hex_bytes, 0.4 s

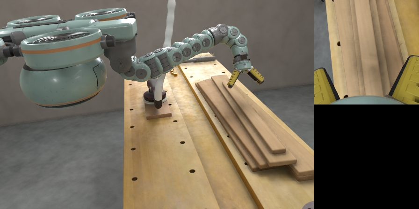R 319 474 1200, 4 82 -57, -100 1 -5, 87. Camera 644, -4 40 92, 99 11 0

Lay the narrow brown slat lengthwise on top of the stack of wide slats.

done
